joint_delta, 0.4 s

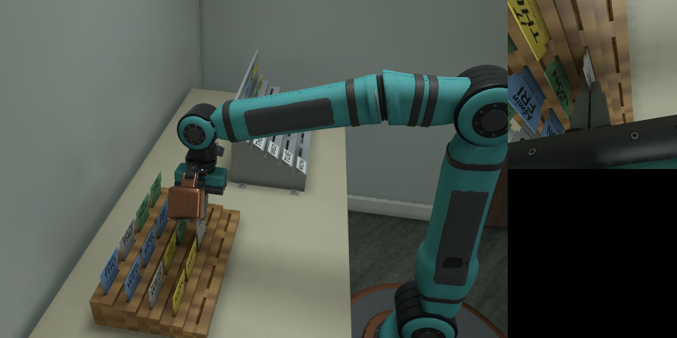R joints 5 0 108 8 73 -94, 643 -26 128, 1 13 -99, -100 6 0, 0. Base. Camera 473 739 812, 5 -82 -58, -99 -9 4

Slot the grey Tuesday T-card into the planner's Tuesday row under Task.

R561465472497570449501 B500500500
